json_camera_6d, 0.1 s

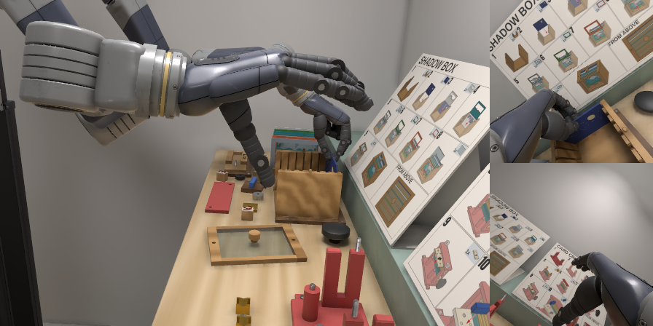R 64 -26 444, 68 67 31, 72 -68 -14, 96, tips 15 -12 123, 21 106 124, 4 106 125, -13 107 122, -28 104 102. L 192 -18 966, 6 95 30, -100 4 8, 0, tips 15 -41 124, 24 -54 125, 6 -54 125, -10 -43 56, -22 -42 51. Base. Camera 406, 3 -95 -31
{"right": {"position": [0.064, -0.026, 0.444], "rotation": [-0.119, -0.317, 0.941, 0.724, -0.676, -0.136], "gripper": 0.096, "thumb": [0.015, -0.012, 0.123], "index": [0.021, 0.106, 0.124], "middle": [0.004, 0.106, 0.125], "ring": [-0.013, 0.107, 0.122], "little": [-0.028, 0.104, 0.102]}, "left": {"position": [0.192, -0.018, 0.966], "rotation": [-0.069, 0.307, -0.949, -0.996, 0.039, 0.085], "gripper": 0.000, "thumb": [0.015, -0.041, 0.124], "index": [0.024, -0.054, 0.125], "middle": [0.006, -0.054, 0.125], "ring": [-0.010, -0.043, 0.056], "little": [-0.022, -0.042, 0.051]}, "base": [0.000, 0.000, 0.000]}

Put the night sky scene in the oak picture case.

{"right": {"position": [0.064, -0.025, 0.443], "rotation": [-0.119, -0.317, 0.941, 0.725, -0.676, -0.136], "gripper": 0.096, "thumb": [0.015, -0.012, 0.123], "index": [0.021, 0.106, 0.124], "middle": [0.004, 0.106, 0.125], "ring": [-0.013, 0.107, 0.122], "little": [-0.028, 0.104, 0.102]}, "left": {"position": [0.191, -0.006, 0.970], "rotation": [-0.069, 0.307, -0.949, -0.995, 0.042, 0.086], "gripper": 0.000, "thumb": [0.016, -0.054, 0.119], "index": [0.023, -0.049, 0.123], "middle": [0.006, -0.047, 0.122], "ring": [-0.010, -0.043, 0.056], "little": [-0.021, -0.041, 0.052]}, "base": [0.000, 0.000, 0.000]}
